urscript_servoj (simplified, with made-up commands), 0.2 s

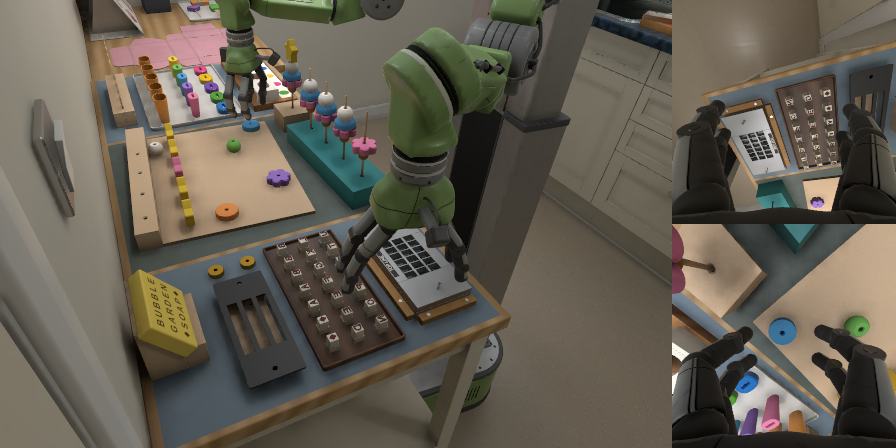R joints 12 -34 71 60 139 121 72, 414 -267 71, -1 1 -100, 59 81 0, 68, tips 19 -42 147, 18 42 147, -18 42 147, -18 -42 146. L joints 40 -33 75 67 125 141 -106, 347 424 148, 0 0 -100, 98 -18 0, 126, tips 18 74 147, 18 -74 147, -18 -74 147, -18 74 147. Torso joints 848. Base. Camera 581 799 576, -27 -72 -64, -94 34 2
right: servoj([0.2117, -0.5907, 1.2394, 1.0424, 2.4268, 2.1096, 1.2649])
right: rq_move(117)
right: set_thumb([0.019, -0.042, 0.147])
right: set_index([0.018, 0.042, 0.147])
right: set_middle([-0.018, 0.042, 0.147])
right: set_ring([-0.018, -0.042, 0.146])
left: servoj([0.7054, -0.5687, 1.3096, 1.1690, 2.1851, 2.4638, -1.8465])
left: rq_move(0)
left: set_thumb([0.018, 0.074, 0.147])
left: set_index([0.018, -0.074, 0.147])
left: set_middle([-0.018, -0.074, 0.147])
left: set_ring([-0.018, 0.074, 0.147])
set_torso([0.848])
set_base([0.000, 0.000, 0.0000])

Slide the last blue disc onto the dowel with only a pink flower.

right: servoj([0.2133, -0.5932, 1.2353, 1.0490, 2.4334, 2.0992, 1.2605])
right: rq_move(116)
set_base([0.000, 0.000, -0.0001])
